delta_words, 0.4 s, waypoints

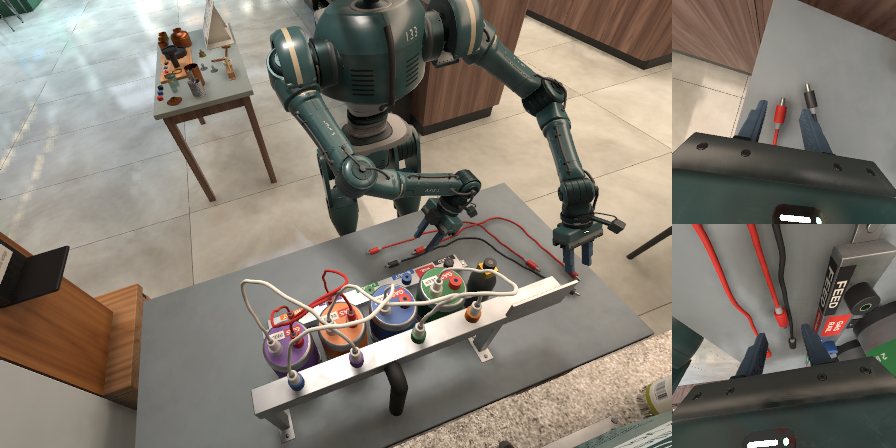R 176 815 594, -46 86 -20, 42 1 -91, 48. L 563 816 486, 19 87 -46, -92 -1 -39, 46. Base. Camera 868, -8 76 64, 99 10 0

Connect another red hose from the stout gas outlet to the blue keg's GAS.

R down 1 tipaway 0 L right 1 down 1 tipaway 0 B500501500
